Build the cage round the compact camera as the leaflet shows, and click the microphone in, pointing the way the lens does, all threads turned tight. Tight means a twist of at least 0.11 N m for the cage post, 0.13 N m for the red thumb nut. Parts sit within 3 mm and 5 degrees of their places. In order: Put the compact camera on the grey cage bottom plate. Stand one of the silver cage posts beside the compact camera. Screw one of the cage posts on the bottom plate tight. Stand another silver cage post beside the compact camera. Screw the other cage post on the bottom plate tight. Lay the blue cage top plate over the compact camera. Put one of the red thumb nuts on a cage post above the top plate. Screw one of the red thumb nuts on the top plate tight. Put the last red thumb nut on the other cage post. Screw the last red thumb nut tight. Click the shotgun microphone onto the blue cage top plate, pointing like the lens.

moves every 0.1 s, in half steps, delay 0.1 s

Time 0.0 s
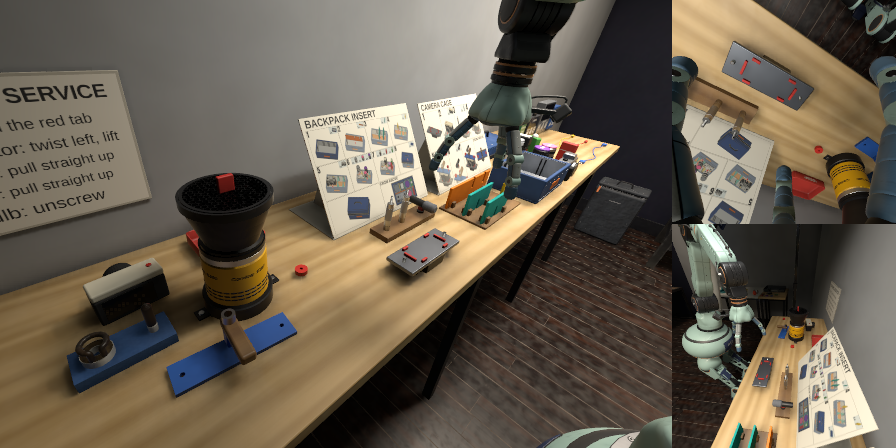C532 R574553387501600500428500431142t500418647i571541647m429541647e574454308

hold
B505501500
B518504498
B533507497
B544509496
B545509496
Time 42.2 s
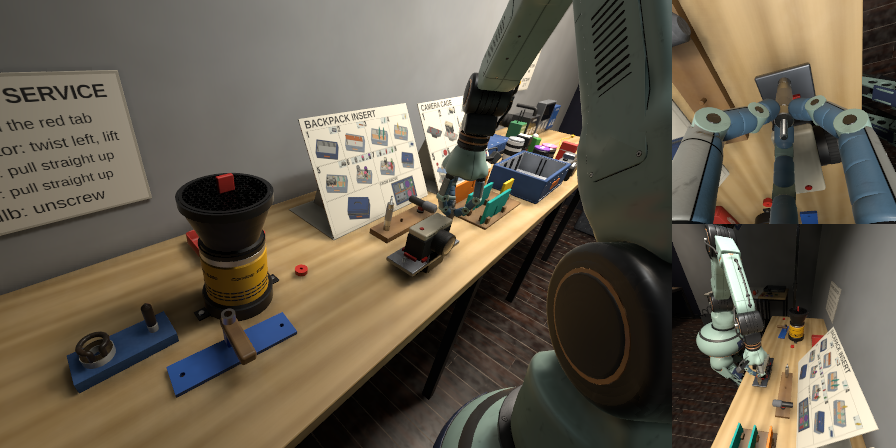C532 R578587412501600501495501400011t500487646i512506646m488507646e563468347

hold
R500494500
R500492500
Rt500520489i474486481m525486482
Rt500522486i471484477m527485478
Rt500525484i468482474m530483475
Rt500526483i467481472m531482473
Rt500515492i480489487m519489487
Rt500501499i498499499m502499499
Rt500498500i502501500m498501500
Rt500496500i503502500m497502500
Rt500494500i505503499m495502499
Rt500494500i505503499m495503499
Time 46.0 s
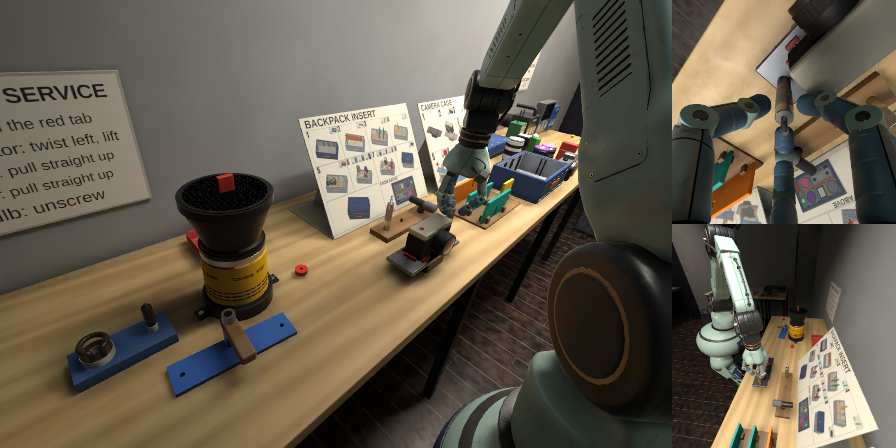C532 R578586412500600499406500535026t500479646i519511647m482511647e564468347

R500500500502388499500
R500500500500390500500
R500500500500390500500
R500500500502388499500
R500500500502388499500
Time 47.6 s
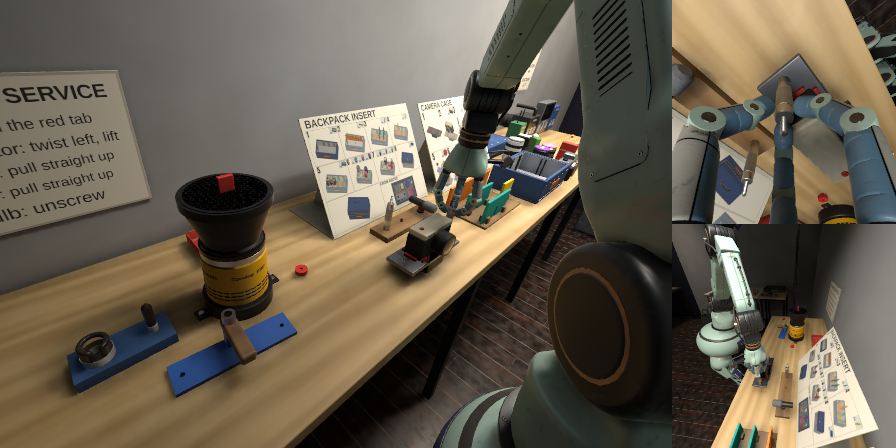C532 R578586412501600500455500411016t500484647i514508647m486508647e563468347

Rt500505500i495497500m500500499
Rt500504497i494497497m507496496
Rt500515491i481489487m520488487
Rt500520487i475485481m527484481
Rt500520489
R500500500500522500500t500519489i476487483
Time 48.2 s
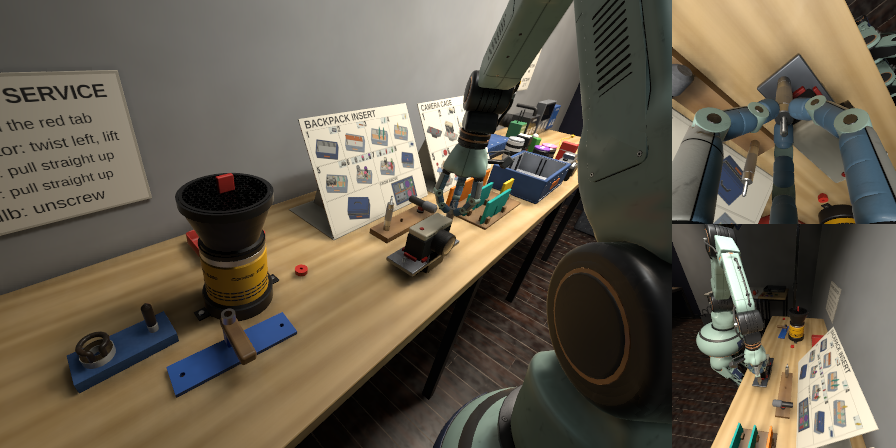C532 R578586412501600500455500411011t500487646i512506646m488507646e563468347

R500498500500564500500m525486482
R500498500500598500500
R500498500500610500500t500521487i473486479m528484479
R500498500500612500500t500524485i470484476m531482476
R500498500498612501500t500526483i468483473m533481472
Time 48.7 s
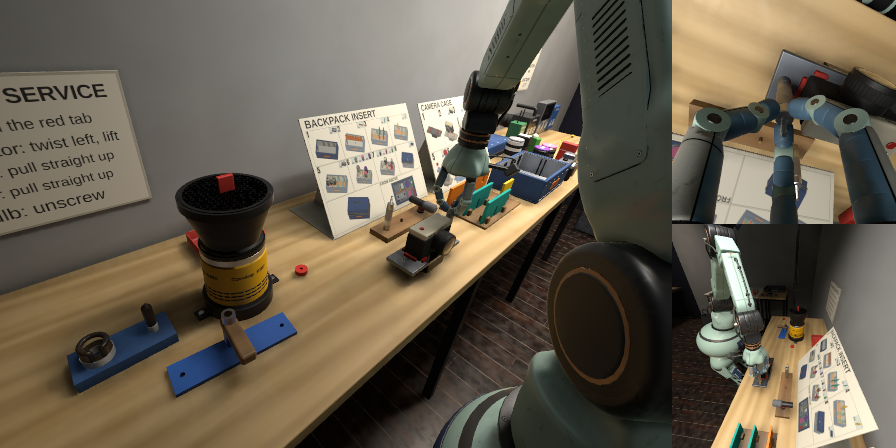C532 R578586412501600500407501464010t500487646i512506646m488507646e563468347

R500498500498612501500
R500498500500612500500
R500498500500612500500
R500498500498612501500
R501498502498612501500
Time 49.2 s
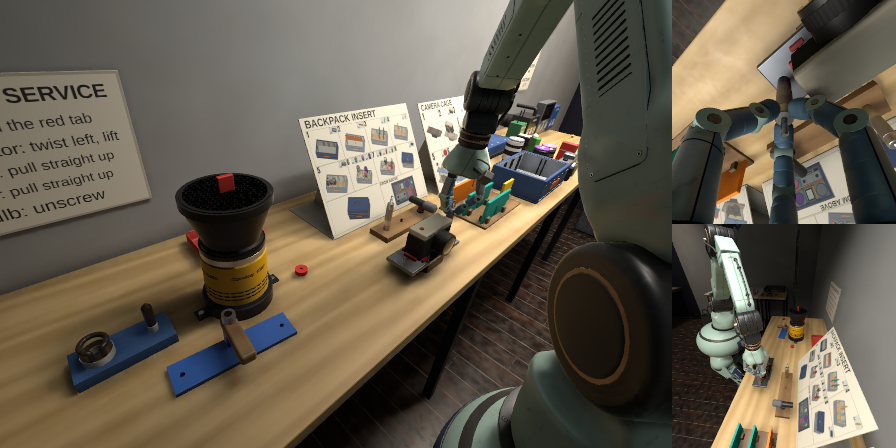C532 R578586412500600499422500562010t500488646i512506646m488507646e564468347

R501498502500612500500
R500498500500612500500
R501498502498610501500
R501498502498612501500
R501498502500612500500
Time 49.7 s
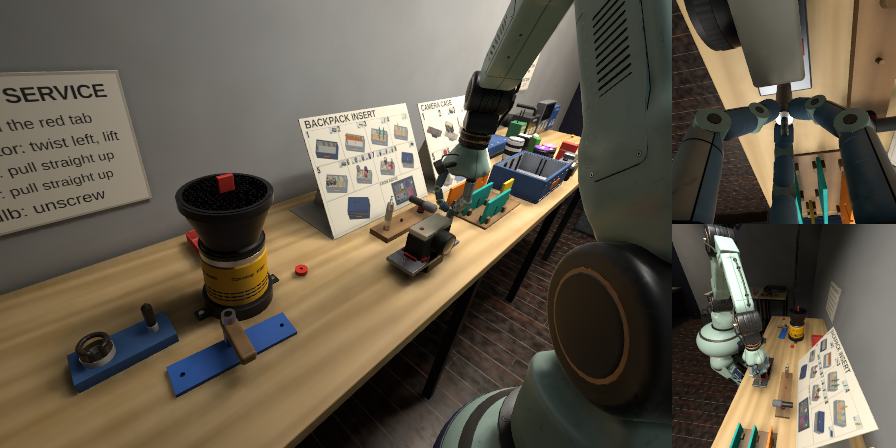C532 R578586412499600499515501599010t500487646i512506646m489506646e564468347

R500498500500612500500
R501498502500610500500i467484472m532481473
R501498502500612500500
R502498499500612500500
R502498499500612500500
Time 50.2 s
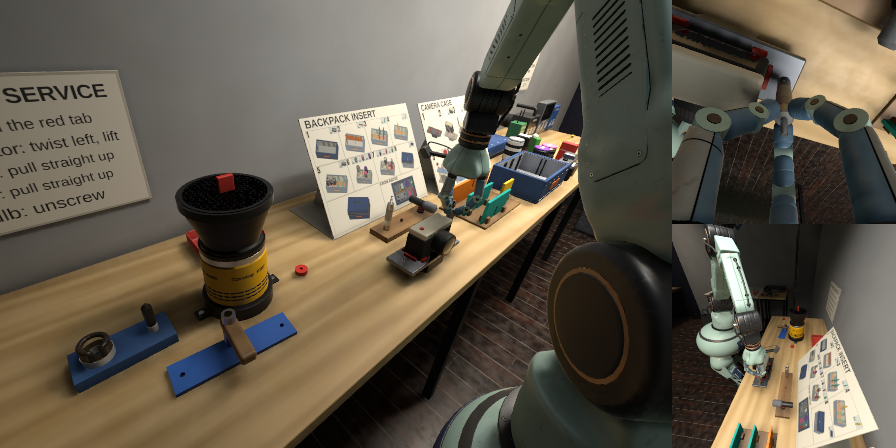C532 R578586412500600500593500536010t500487646i511506646m488506646e563468347

R502496499500610500500
R502496499500612500500
R502498499500614500500
R502496499500614500500
R502496499500612500500
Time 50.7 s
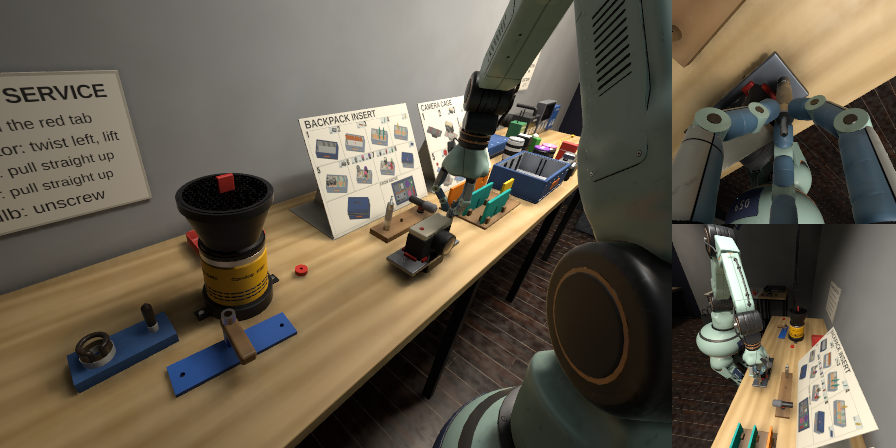C532 R578586412501600501578500437010t500487646i511506646m488506646e563468346

R502496499501610502500
R500496500501610502500
R500496500498592501500
R500496500498548501500
R500496500500514500500
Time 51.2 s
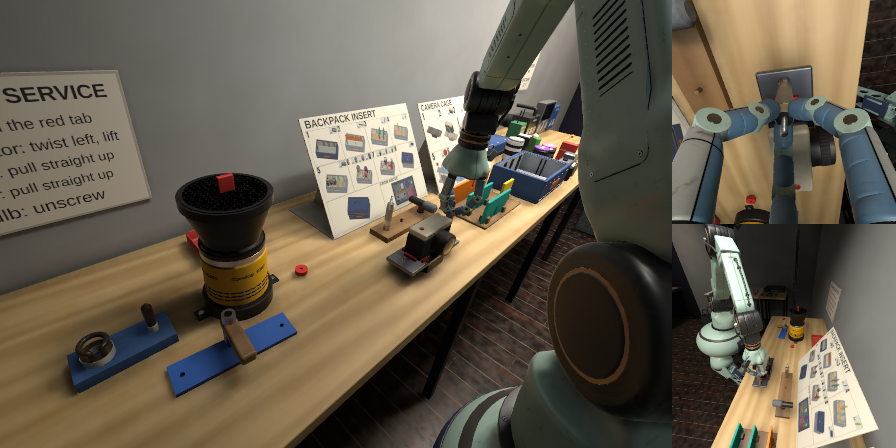C532 R578587412500600500497500400010t500488646i511506646m488506646e563468347

Rt500521487i472487479m528484479
Rt500518490i475489483m525486483
Rt500510495i485493492m514492492
Rt500501499i498499499m502499499
Rt500498500i501501500m499501500
Rt500497500i503502500m497502500
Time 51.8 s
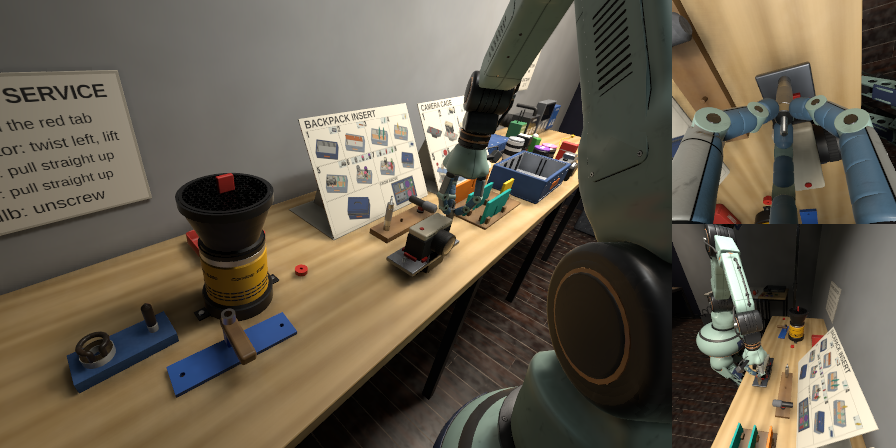C532 R578586412500600500495500400014t500486646i513507647m486507647e563468346

Rt500494500i505503499m495503499
Rt500494500i505503499m495503499
Rt500496500i504502500m497502500
hold
R502502499500480500500
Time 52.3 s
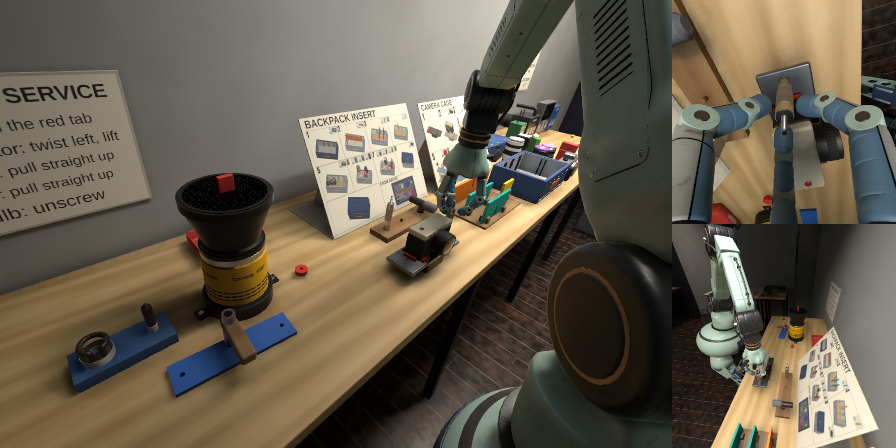C532 R578586412500600501495501400026t500479646i518510646m481510646e563468346

R502500499500440500500
R500500500502412499500
R500500500502400499500
R499500498500398500500
R500500500500398500500
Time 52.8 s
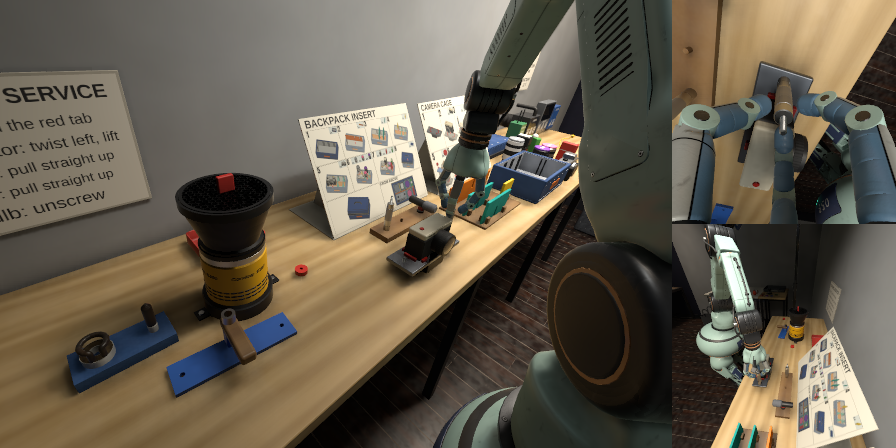C532 R578586412500600501566501425026t500479646i518510646m481510647e563467346

R500500500500398500500
R500500500500398500500
R500500500502398499500
R500500500502398499500
R500500500500400500500
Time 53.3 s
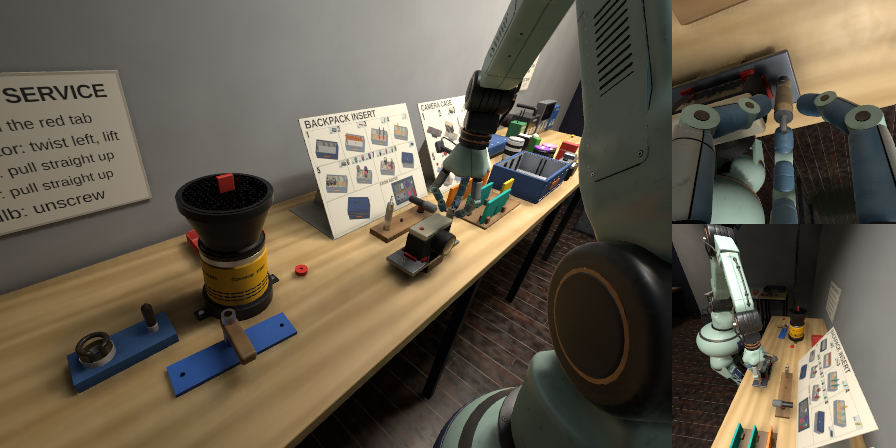C532 R578586412500600501600500510026t500479646i518510646m481510647e563467346

R500500500500398500500
R501500502500398500500
R500500500500398500500
R500500500500398500500
R500500500500398500500
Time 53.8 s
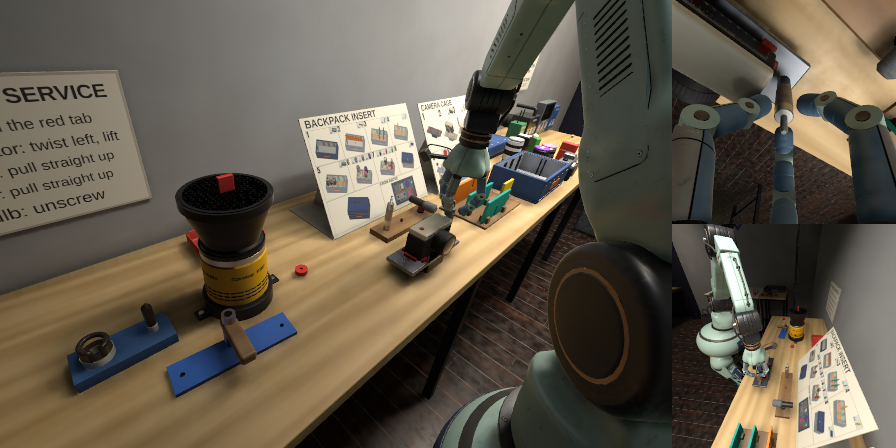C532 R578586412499600500550501587026t500479646i518510646m481510647e564468347

R500502500500416500500
R500504500500456500500
R500506500
hold
hold
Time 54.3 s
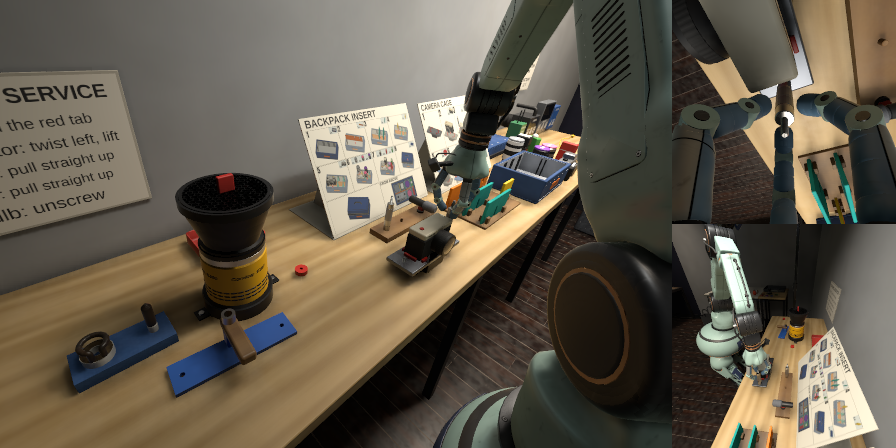C532 R578587412499600499514501599026t500479646i518510646m481510647e564468347

hold
hold
hold
R500502500
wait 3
Rt500504500i496498500m504498500
hold
Rt500504500i496498500m505498500
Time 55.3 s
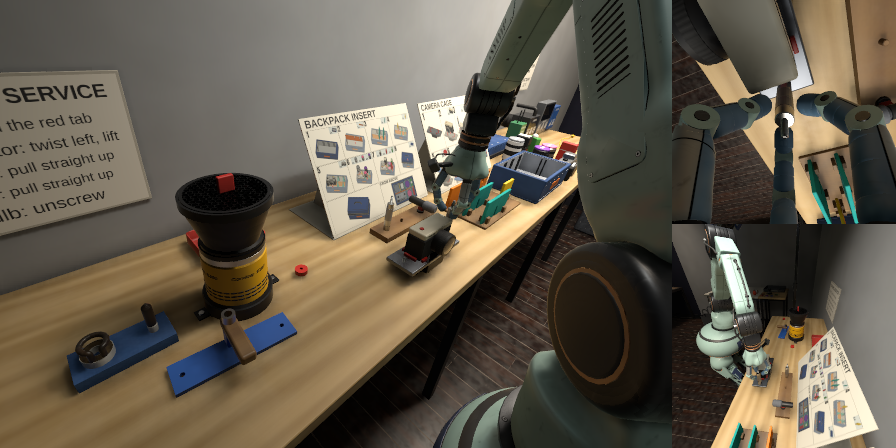C532 R578587412499600499514501599023t500481646i517510647m483510647e564468347

Rt500504500i496498500m505497500
Rt500504500i496498500m505497500
Rt500504500i496498500m505497500
Rt500503498i494497497m506496497
Rt500514492i481489488m519489487
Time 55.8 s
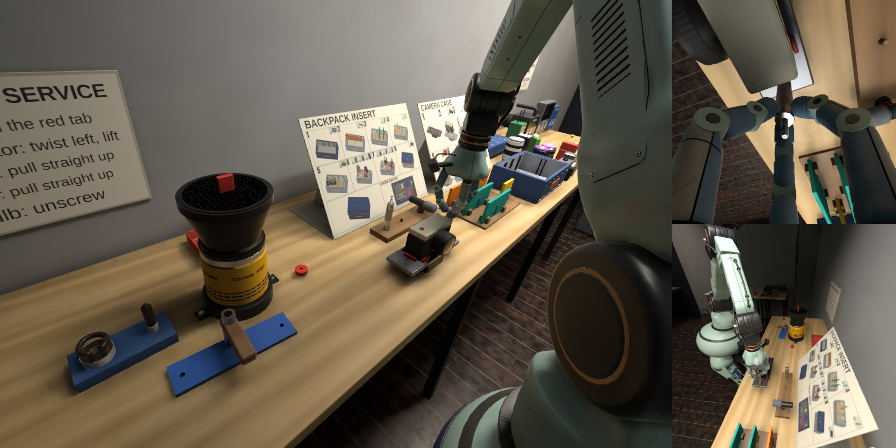C532 R578587412499600499514501599014t500485647i513508647m488507648e564468347

Rt500523485i471483476m530483475
R500500500t500526483i468481472m532481471
R500500500500520500500m531482472
R500498500500564500500i469482474m531482473
R500498500500598500500
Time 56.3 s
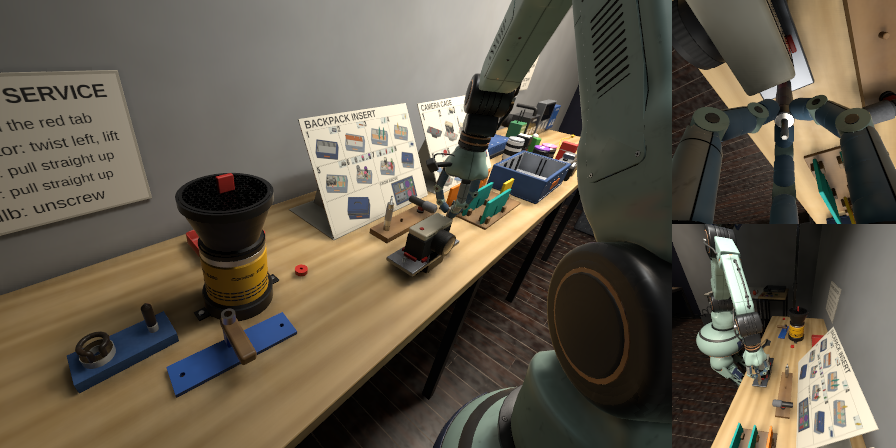C532 R578588412499600499534501594010t500487645i512507646m490506646e564469348

R500498500500610500500
R498498501500612500500
R498498501500612500500
R501498502500614500500
R501498502500612500500
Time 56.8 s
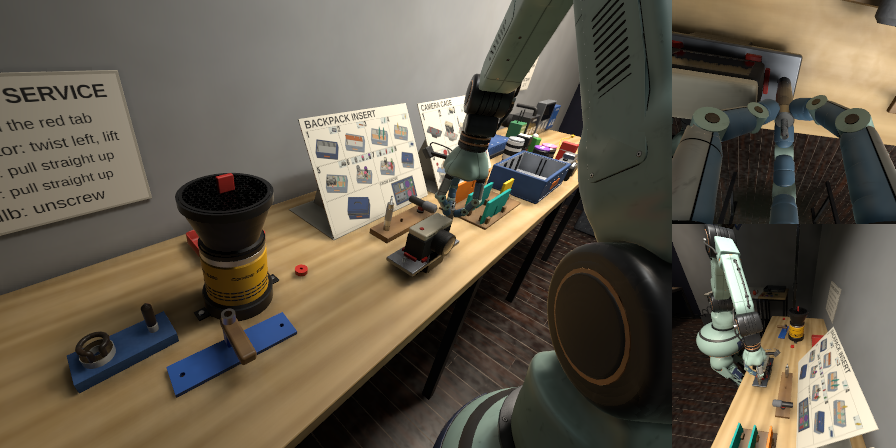C532 R578588412500600500598500518010t500487645i512507646m489506646e564468347

R501498502500612500500
R501498502500612500500
R501498502500598500500
R501498504500572500500i465487473m526478474
R504498505500548500500i464490474m524477476
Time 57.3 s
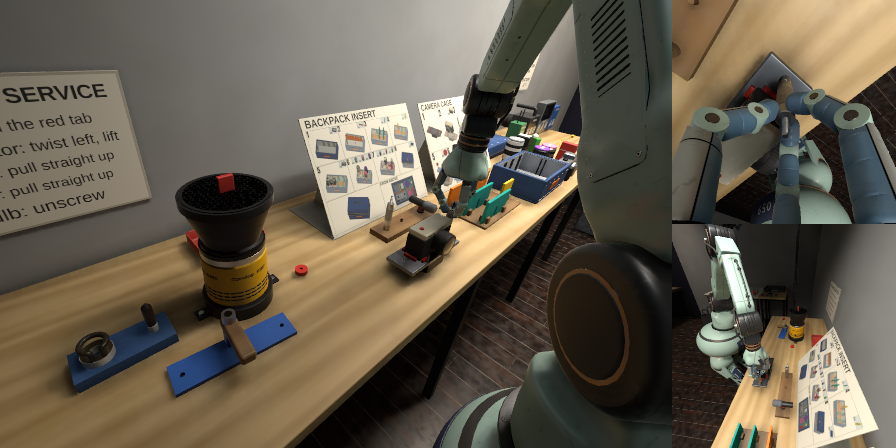C532 R577588411500600500574500433011t500488645i516501645m495510645e563468347

R504496505500538500500t500524485i462492474m522475476
R505496503500532500500
R504496502500528500500t501524485i463494474m522472475
R504496502502524499500
R504496502502520499500t501524484i463495474m521470474
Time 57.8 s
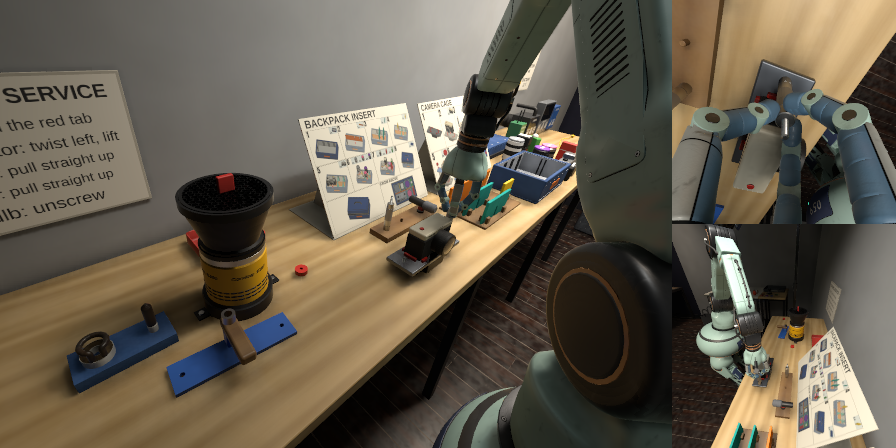C532 R578588412500600501552500415010t500487645i514500645m495511645e563468347

R504496502500516500500t501524485i462496474
Rt501524485i462497474m520469474
Rt501524485m520468474
Rt501524484i462498474m520467473
Rt502524484i461498474m520466473
Rt501514492i476496486m515480485
Rt500501499i498499499m502498499
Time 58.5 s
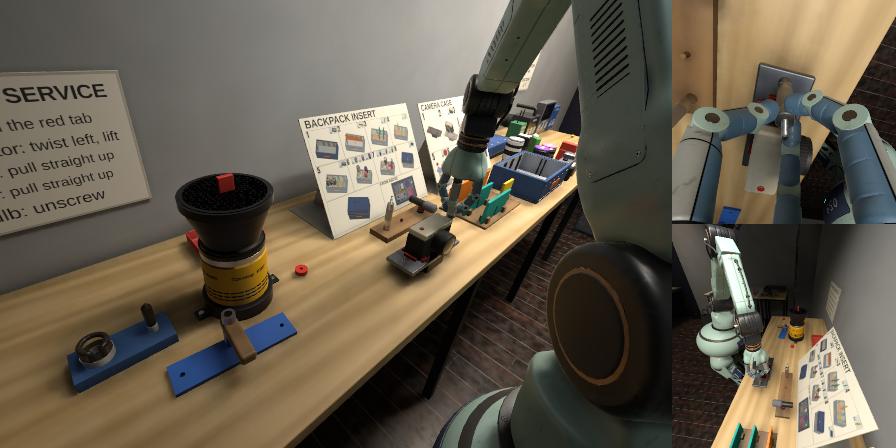C532 R578588412500600500546500411010t500487645i514501645m494511645e563468347

Rt500498500i502501500m499501500
Rt500496500i504502500m497501500
Rt500494500i505505500m493502499
Rt500493501i504507501m491500500
Rt500496501i502507501m491498500
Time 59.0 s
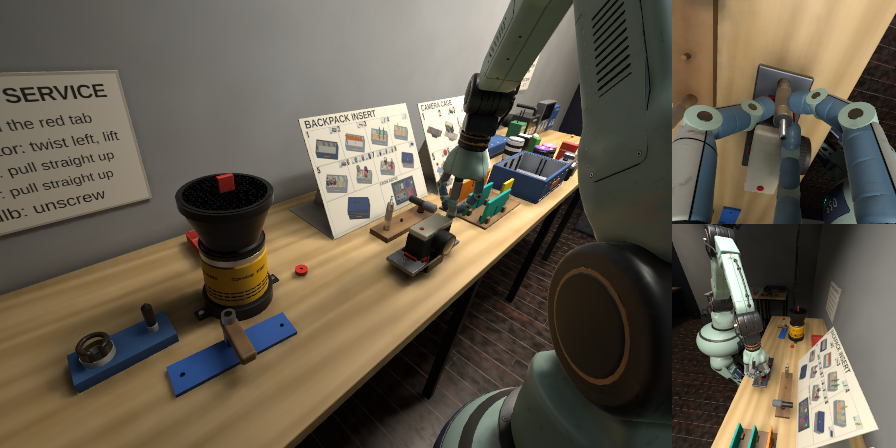C532 R578587412500600501546500411023t500480646i518505645m487514645e563468347

Ri500505501m495498501
Ri500503501m498498501
Ri500502501m498499501
Rm498499501
R499498498
Rm497499501
R500496500
